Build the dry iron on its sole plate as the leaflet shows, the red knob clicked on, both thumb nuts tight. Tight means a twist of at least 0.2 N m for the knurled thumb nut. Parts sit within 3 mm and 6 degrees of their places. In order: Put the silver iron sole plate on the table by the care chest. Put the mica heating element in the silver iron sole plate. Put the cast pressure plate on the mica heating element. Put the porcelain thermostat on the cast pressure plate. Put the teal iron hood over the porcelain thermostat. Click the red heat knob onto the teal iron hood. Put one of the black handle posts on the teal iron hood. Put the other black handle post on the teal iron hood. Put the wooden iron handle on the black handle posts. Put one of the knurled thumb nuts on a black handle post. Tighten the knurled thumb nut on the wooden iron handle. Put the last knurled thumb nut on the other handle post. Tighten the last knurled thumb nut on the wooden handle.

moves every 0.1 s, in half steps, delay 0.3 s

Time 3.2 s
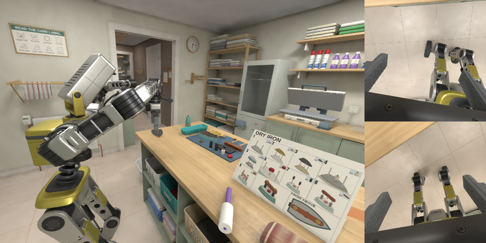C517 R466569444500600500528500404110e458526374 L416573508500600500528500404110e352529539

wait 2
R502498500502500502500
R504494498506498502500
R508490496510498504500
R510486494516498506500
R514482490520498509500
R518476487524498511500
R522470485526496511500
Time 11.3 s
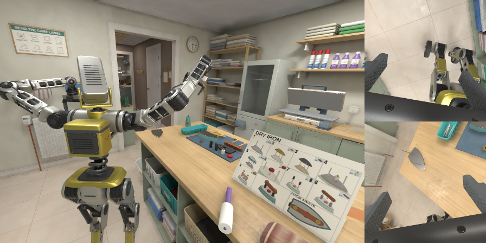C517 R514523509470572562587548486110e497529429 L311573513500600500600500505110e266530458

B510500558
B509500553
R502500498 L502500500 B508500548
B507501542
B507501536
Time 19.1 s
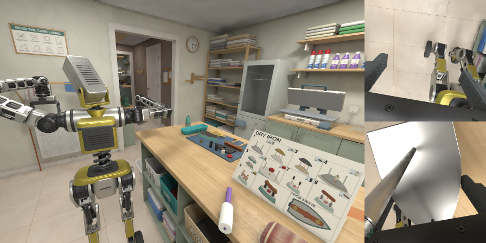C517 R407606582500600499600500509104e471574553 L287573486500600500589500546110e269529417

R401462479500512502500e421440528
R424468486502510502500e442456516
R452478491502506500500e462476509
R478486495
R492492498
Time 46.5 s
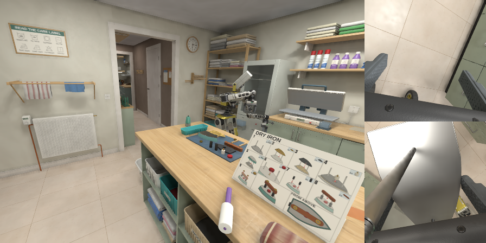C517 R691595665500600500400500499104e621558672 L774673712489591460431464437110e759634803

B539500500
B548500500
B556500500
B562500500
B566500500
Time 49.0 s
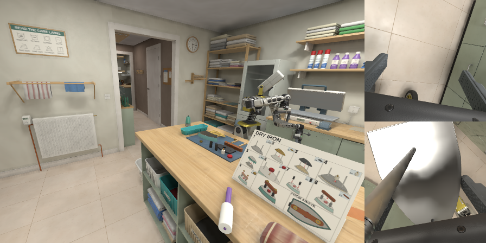C517 R726594579500600500401500511104e658558593 L814673615485591461424464446110e811634707

B570496444
B572496443
B573496443
R500494500 B572496444
B570497445
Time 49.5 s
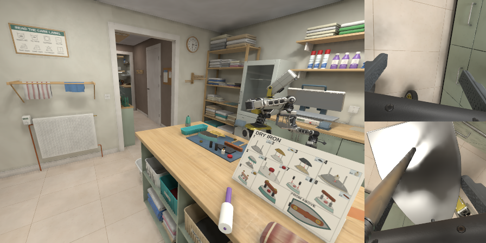C517 R714594547500600500405500530104e650558575 L808673566477591465415464461110e822634657

B567497446
B564497449
B560497453
B555498457
B548498462
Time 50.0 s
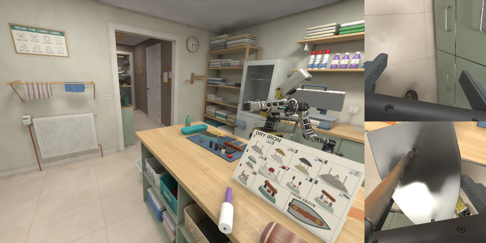C517 R695595517500600500413500549104e638558557 L791673516471591470409464479110e823634602

B542499467
L502498502 B535499473
B527500478
B518500485
R504492502 L502498504 B510500492
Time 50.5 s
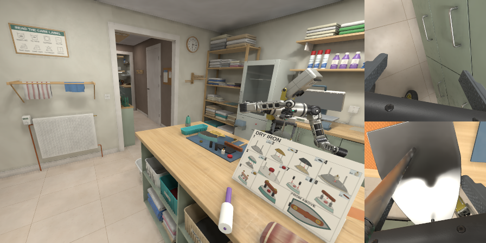C517 R677595497500600500421500561104e627558546 L771673482467591475407464493110e816634562

hold
hold
hold
hold
hold
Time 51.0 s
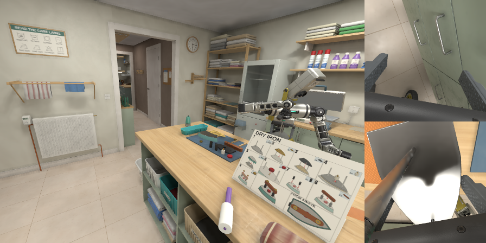C517 R671595491500600500424500565104e623558542 L764673472465591477407464498110e813634550

R498506502500508500500
R494524504500518500500
R486550508500534502500
R482570509500546502500
R480582511500552500500
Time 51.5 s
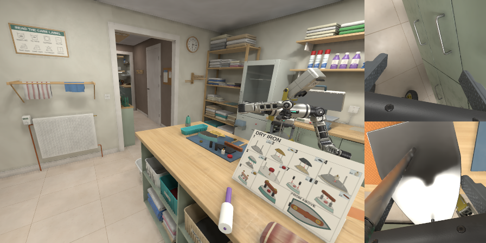C517 R671596492501600500427500568104e623558542 L765673472465591477407464498110e814634550

R480586511500552500500
R484578510498542500500
R490568506498528500500
R496560502500512500500e498522506
R500556502500504502500e500516502
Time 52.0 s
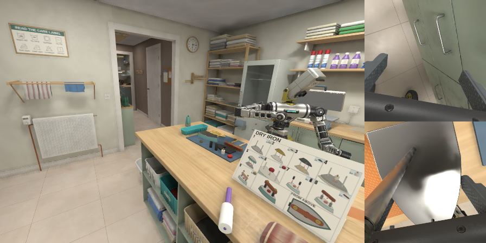C517 R666618494500600500462500593104e619567547 L764673472465591477407464498110e814634550

R502542500e502510498
R502526502
R500514500500500500500
R500514502502500500510
R500508500500500500500
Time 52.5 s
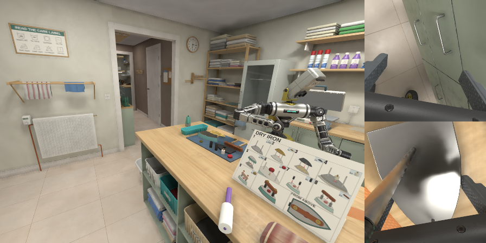C517 R665634494500600500471500596104e618573549 L764673472465591477407464498110e814634550

hold
hold
R500498502
R500486502
R500468500
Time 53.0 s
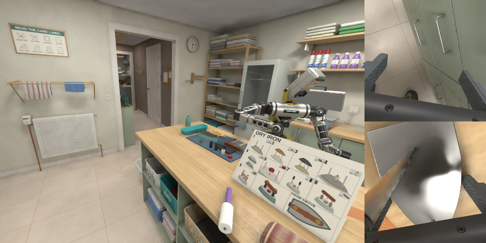C517 R665636494500600500471500596110e618575549 L765673472465591477407464498110e814634550

R500438500
R500414500
R500398500
R500394500
R500400500e504456494
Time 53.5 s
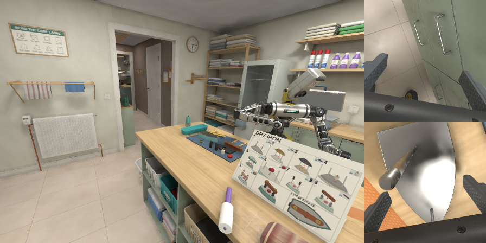C517 R665627494500600500471500596110e618572549 L764673472465591477407464498110e814634550

R504414502e506460492
R514442504e508470490
R522466507e512484484
R520484505e508496488
R514494504e506496492
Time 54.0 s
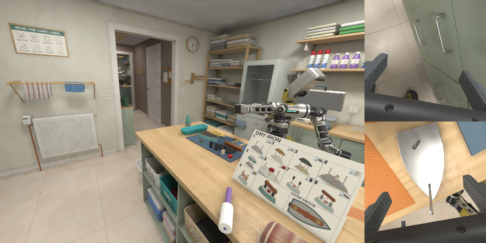C517 R666601495500600499471501596110e618562548 L765673472465591477407464498110e814634550

R506500502
hold
hold
R490498512500504500494
R477498525500508500500
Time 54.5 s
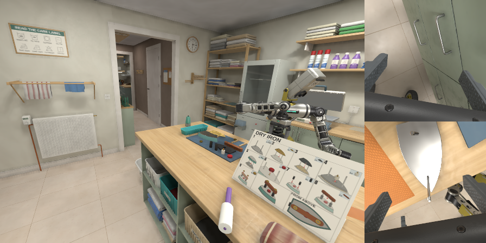C517 R669598496500600500471500596110e620559546 L764673472465591477407464498110e814634550

R459494549500512500500
R442494566500518500500
R432496578500524500500
R430500582502526500500
R430506584502528500500
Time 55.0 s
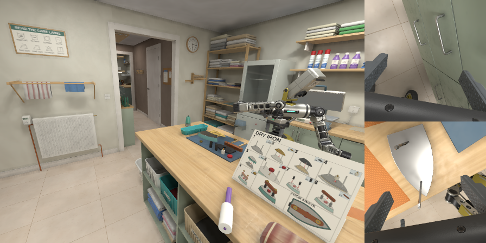C517 R663598503500600500477500597104e616560552 L765673472465591477407464498110e814634550

R430512584502530500500
R430518582500534500500
R430522582500536500500
R432524582502536502500
R432524582502536502500
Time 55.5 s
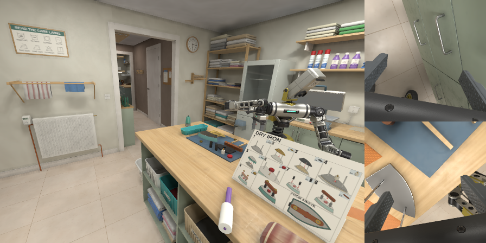C517 R644599525500600500503500600104e607563580 L765673472465591477407464498110e814634550

R432524580500536500500e529510613
R430524580500536500500e537510607
R430524582500536500500e543512597 Le500500500
R430524582502536500500
R432524580500536500500
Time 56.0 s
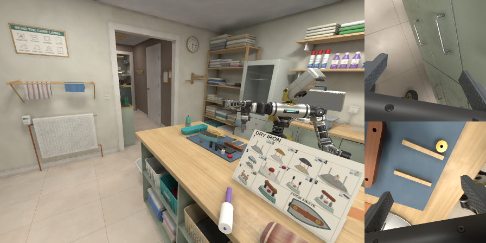C517 R626606546500600499536501593104e610565613 L764673472465591477407464498110e814634550

R432526580502536502500
R430524582500536502500e548506555
R430524582500534500500e543510545
R436528574500532500500e537506537
R444532564502526500500e529504529
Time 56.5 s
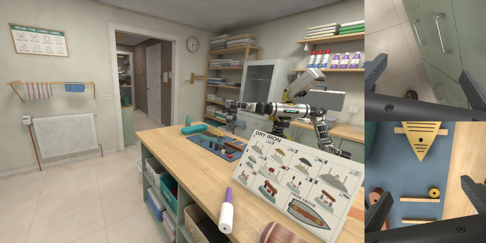C517 R607612568500600500564500576104e623567636 L765673472465591477407464498110e814634550

R459540549500516502500
R471548535500508502500
R481544521
R488534514
R494520506
